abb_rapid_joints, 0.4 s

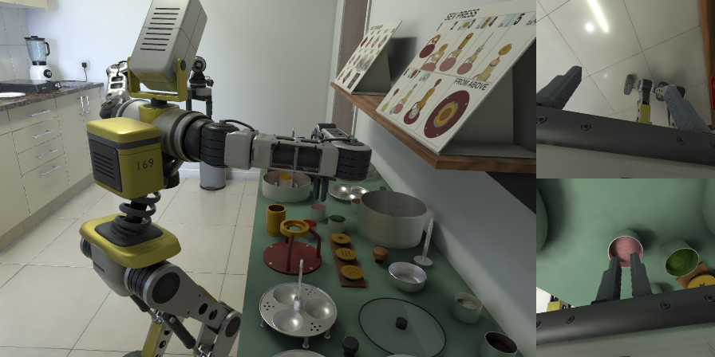R joints 85 63 -87 108 -93 89 -140, 420 -288 76, 0 0 -100, 9 -100 0, 14. L joints 123 58 -109 91 -73 99 -148, 452 330 235, 0 0 -100, 0 -100 0, 110. Torso joints 332. Base. Camera -513 -813 534, 73 58 -36, 63 -77 4
T_ROB_R: MoveAbsJ [84.5,63.0,-87.3,108.2,-93.2,88.6,-139.7], vmax, fine, tool0;
T_ROB_R: g_MoveTo 13.8;
T_ROB_L: MoveAbsJ [122.8,57.8,-109.2,91.2,-72.8,98.6,-148.1], vmax, fine, tool0;
T_ROB_L: g_MoveTo 110.0;
Set_torso [331.7];
Set_base [0.0,0.0,0.0];

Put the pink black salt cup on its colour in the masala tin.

T_ROB_R: MoveAbsJ [81.0,62.4,-88.8,107.4,-96.1,84.7,-139.7], vmax, fine, tool0;
